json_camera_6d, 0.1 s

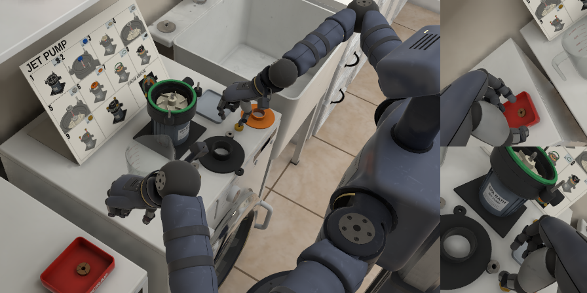R 34 -79 1386, -11 66 75, -94 -31 14, 22, tips 15 20 124, 15 72 126, 7 43 74, -10 40 66, -21 39 60. L -171 131 986, -11 65 75, 86 43 -25, 25, tips 14 -19 125, 15 -74 125, 7 -43 74, -10 -40 66, -22 -39 60. Base. Camera 1059, 11 -65 -75
{"right": {"position": [0.034, -0.079, 1.386], "rotation": [-0.327, 0.687, -0.650, -0.939, -0.315, 0.139], "gripper": 0.022, "thumb": [0.015, 0.020, 0.124], "index": [0.015, 0.072, 0.126], "middle": [0.007, 0.043, 0.074], "ring": [-0.010, 0.040, 0.066], "little": [-0.021, 0.039, 0.060]}, "left": {"position": [-0.171, 0.131, 0.986], "rotation": [0.491, -0.624, 0.609, 0.865, 0.433, -0.254], "gripper": 0.025, "thumb": [0.014, -0.019, 0.125], "index": [0.015, -0.074, 0.125], "middle": [0.007, -0.043, 0.074], "ring": [-0.010, -0.040, 0.066], "little": [-0.022, -0.039, 0.060]}, "base": [0.000, 0.000, 0.000]}

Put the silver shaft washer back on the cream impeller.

{"right": {"position": [0.033, -0.066, 1.401], "rotation": [-0.327, 0.687, -0.649, -0.939, -0.316, 0.138], "gripper": 0.022, "thumb": [0.015, 0.021, 0.124], "index": [0.015, 0.072, 0.125], "middle": [0.007, 0.043, 0.074], "ring": [-0.010, 0.040, 0.066], "little": [-0.021, 0.039, 0.059]}, "left": {"position": [-0.171, 0.131, 0.986], "rotation": [0.491, -0.623, 0.609, 0.865, 0.433, -0.254], "gripper": 0.026, "thumb": [0.015, -0.019, 0.125], "index": [0.015, -0.074, 0.125], "middle": [0.007, -0.043, 0.074], "ring": [-0.010, -0.041, 0.066], "little": [-0.021, -0.039, 0.060]}, "base": [0.000, 0.000, 0.000]}
